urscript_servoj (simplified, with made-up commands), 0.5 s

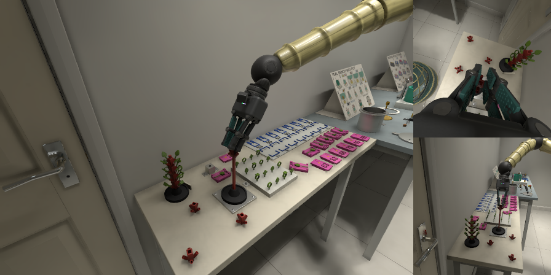R joints 112 24 60 96 -48 -38 -39, 768 114 217, 2 57 -82, 100 -3 0, 14. Torso joints 664. Camera 400 473 506, 72 -52 -46, -61 -79 -7
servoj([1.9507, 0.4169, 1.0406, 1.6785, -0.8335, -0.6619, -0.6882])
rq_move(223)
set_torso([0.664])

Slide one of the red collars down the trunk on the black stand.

servoj([1.9220, 0.4142, 1.0374, 1.6763, -0.8595, -0.6436, -0.6843])
rq_move(255)
